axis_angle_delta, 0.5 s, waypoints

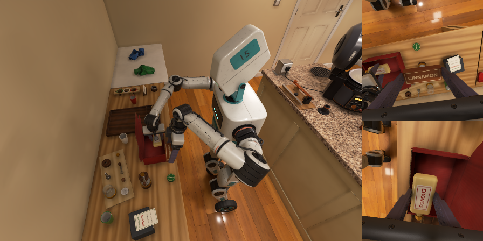R 516 -51 141, 0 -24 -97, 100 5 -1, 56. L 422 210 370, 26 0 -97, 0 100 0, 98. Base. Camera 399 682 1090, -5 -68 -73, -99 11 -3

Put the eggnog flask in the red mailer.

right position: 1.1 0.4 -7.3; rotation: 0.12 -0.70 0.71 0.7; gripper: 4.9
left position: 0.0 0.0 0.0; rotation: -0.96 0.03 -0.27 0.1; gripper: 9.5
base: 0.0 0.0 0.0
